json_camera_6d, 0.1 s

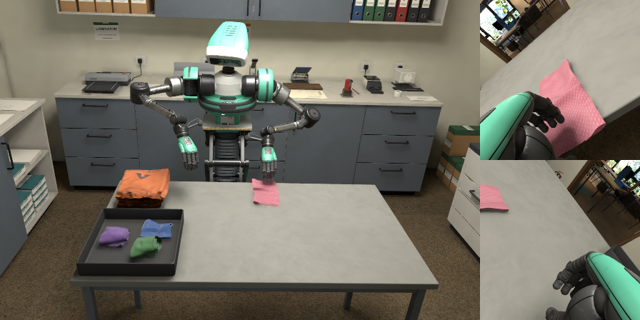R -225 25 1904, -3 90 43, 52 39 -76, 26, tips 15 27 124, 21 67 125, 4 68 125, -13 68 122, -27 70 110. L 125 72 2080, -4 94 35, -5 -35 93, 49, tips 15 -16 124, 21 -79 125, 4 -80 125, -12 -79 122, -27 -82 109. Base. Camera 1012, 3 -90 -44
{"right": {"position": [-0.225, 0.025, 1.904], "rotation": [0.856, -0.198, 0.477, 0.515, 0.386, -0.765], "gripper": 0.026, "thumb": [0.015, 0.027, 0.124], "index": [0.021, 0.067, 0.125], "middle": [0.004, 0.068, 0.125], "ring": [-0.013, 0.068, 0.122], "little": [-0.027, 0.070, 0.110]}, "left": {"position": [0.125, 0.072, 2.080], "rotation": [-0.998, -0.015, -0.064, -0.055, -0.351, 0.935], "gripper": 0.049, "thumb": [0.015, -0.016, 0.124], "index": [0.021, -0.079, 0.125], "middle": [0.004, -0.080, 0.125], "ring": [-0.012, -0.079, 0.122], "little": [-0.027, -0.082, 0.109]}, "base": [0.000, 0.000, 0.000]}

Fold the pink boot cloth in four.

{"right": {"position": [-0.225, 0.025, 1.904], "rotation": [0.856, -0.199, 0.477, 0.515, 0.386, -0.765], "gripper": 0.026, "thumb": [0.015, 0.027, 0.124], "index": [0.021, 0.067, 0.125], "middle": [0.004, 0.067, 0.125], "ring": [-0.013, 0.068, 0.122], "little": [-0.027, 0.070, 0.110]}, "left": {"position": [0.125, 0.079, 2.076], "rotation": [-0.998, -0.015, -0.064, -0.051, -0.448, 0.892], "gripper": 0.046, "thumb": [0.015, -0.016, 0.124], "index": [0.021, -0.077, 0.125], "middle": [0.004, -0.079, 0.125], "ring": [-0.012, -0.077, 0.122], "little": [-0.027, -0.079, 0.109]}, "base": [0.000, 0.000, 0.000]}
